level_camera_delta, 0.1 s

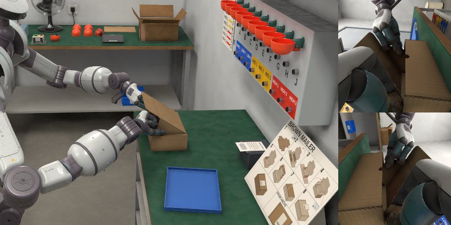R 0 854 1712, 76 50 42, -26 -36 90, 0, tips 20 41 152, 26 59 153, 9 56 78. L -30 858 1904, 85 51 -15, -5 35 93, 0, tips 19 -40 152, 26 -58 153, 9 -56 79. Base. Camera 952, 2 41 91, 100 -4 0

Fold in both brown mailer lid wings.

R501499500500499501500t504514496i503486494m500500500 L500501499500501501500t506484495i503515493m500501501 B500500500
